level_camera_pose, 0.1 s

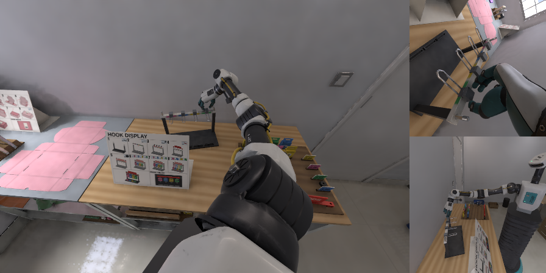R 12 495 734, -7 92 38, -98 0 -18, 27, tips 15 26 125, 24 68 126, 6 68 126, -10 39 64, -21 39 59. Base. Head -56 46. Camera 732, 0 72 69, 100 0 0
R503624434493592538402500482027t500500500i500500500m500500500r500500500l500500500 B500500500 E500500

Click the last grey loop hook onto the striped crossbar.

R504623436493592538402500482017t500505500i500494500m500495500r500501502
